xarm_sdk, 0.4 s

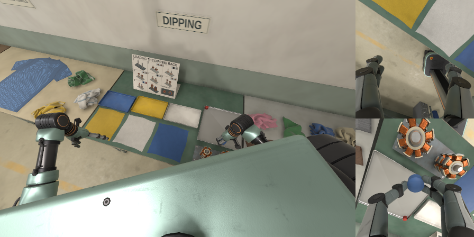R 274 -343 172, 0 -1 -100, -9 100 -1, 25, tips 0 -21 145, 12 22 146, -12 20 146. L 430 401 233, 0 0 -100, 0 -100 0, 126, tips 0 75 145, 12 -74 147, -12 -74 147. Base. Camera 116 -15 874, 47 -11 -88, -23 -97 0
right.set_servo_cartesian([273.7, -342.6, 172.4, -179.6, 0.0, -175.1])
right.set_gripper_position(167)
right.move_thumb(0.0, -21.0, 144.9)
right.move_index(11.5, 21.6, 146.2)
right.move_middle(-11.5, 20.2, 146.4)
left.set_servo_cartesian([429.6, 401.4, 233.3, -180.0, 0.1, 0.0])
left.set_gripper_position(850)
left.move_thumb(0.0, 75.1, 145.5)
left.move_index(11.5, -74.1, 146.5)
left.move_middle(-11.5, -74.1, 146.5)
base.move(0.0, 0.0, 0.0)

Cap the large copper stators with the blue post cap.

right.set_servo_cartesian([194.6, -343.9, 172.2, -180.2, -0.1, -186.6])
right.set_gripper_position(66)
right.move_thumb(0.0, -1.7, 136.9)
right.move_index(11.5, 5.9, 141.2)
right.move_middle(-11.5, 4.5, 141.2)
left.set_servo_cartesian([429.7, 401.2, 233.3, -180.0, 0.1, 0.0])
base.move(0.0, 0.1, 0.0)
